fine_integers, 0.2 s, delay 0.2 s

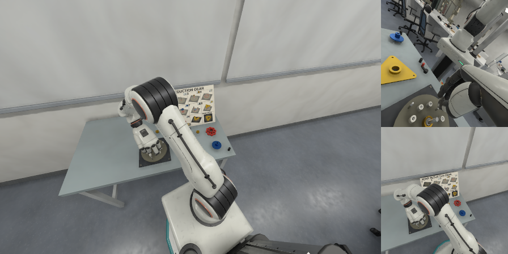R 469 127 93, -7 -2 -100, -97 -22 7, 3, tips 21 54 176, 34 77 178, 9 79 178, -14 59 80, -31 59 72. Camera 9 122 804, 56 -30 -77, -47 -88 0
46870,12677,9292,24089,-19291,-645,303,2090,5375,17610,3374,7687,17772,859,7929,17752,-1425,5917,8018,-3098,5912,7249

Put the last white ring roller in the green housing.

47436,14663,6947,25212,-17682,-625,0,2191,6295,17408,3244,7207,17618,843,7498,17576,-1440,6033,7962,-3033,5873,7273
